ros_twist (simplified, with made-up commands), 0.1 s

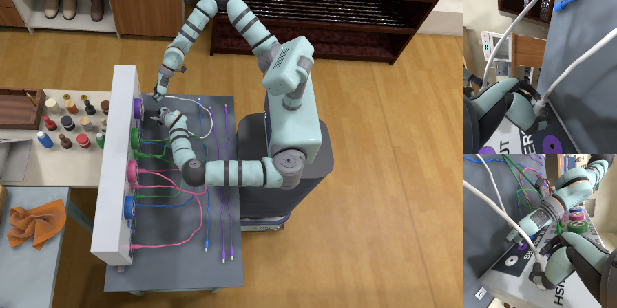R 550 -179 165, 57 0 -82, 1 100 0, 5, tips 14 26 90, 15 49 92, 6 38 52. L 541 -122 71, 57 0 -82, 0 100 0, 4, tips 15 -27 90, 17 -49 91, 5 -38 53. Base. Camera 413 654 1382, -13 -42 -90, -99 5 12

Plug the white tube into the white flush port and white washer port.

right_twist: {linear: {x: 0.054, y: 0.001, z: -0.014}, angular: {x: 0.00, y: 0.00, z: 0.00}}
right_gripper: {position: 0.000}
right_thumb: {thumb_x: -0.010, thumb_y: -0.009, thumb_z: 0.010}
right_index: {index_x: -0.010, index_y: 0.010, index_z: 0.010}
right_middle: {middle_x: 0.000, middle_y: 0.000, middle_z: 0.000}
left_twist: {linear: {x: 0.074, y: -0.073, z: -0.056}, angular: {x: 0.00, y: 0.00, z: 0.00}}
left_gripper: {position: 0.000}
left_thumb: {thumb_x: 0.000, thumb_y: 0.000, thumb_z: 0.000}
left_index: {index_x: 0.000, index_y: 0.000, index_z: 0.000}
left_middle: {middle_x: 0.000, middle_y: 0.000, middle_z: 0.000}
cmd_vel: {linear: {x: 0.000, y: 0.000}, angular: {z: 0.00}}
